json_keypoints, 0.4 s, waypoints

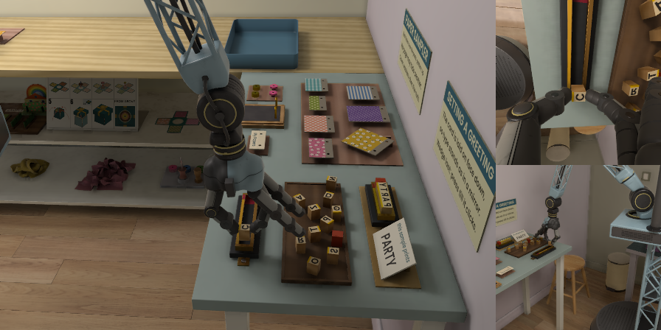R 623 91 62, 10 -2 -99, 98 -18 11, 18, tips 0 -21 176, 30 112 167, 0 20 178, -30 112 167. Base. Camera 570 -680 731, 7 82 -56, 99 -10 -3
{"arm": {"points": [610.6, 92.9, 181.2, 604.6, 94.4, 59.9, 641.8, 87.4, 63.9], "thumb": [0.0, -21.4, 175.6], "index": [30.3, 112.2, 167.4], "middle": [0.0, 20.0, 177.8], "ring": [-30.3, 112.2, 167.4]}, "base": [0.0, 0.0, 0.000]}

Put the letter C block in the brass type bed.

{"arm": {"points": [609.6, 91.7, 163.3, 610.9, 92.1, 42.8, 634.0, 87.7, 45.3], "thumb": [0.0, -16.8, 174.2], "index": [30.3, 114.6, 166.1], "middle": [0.0, 13.8, 176.0], "ring": [-30.3, 114.6, 166.1]}, "base": [0.2, 0.0, 0.000]}
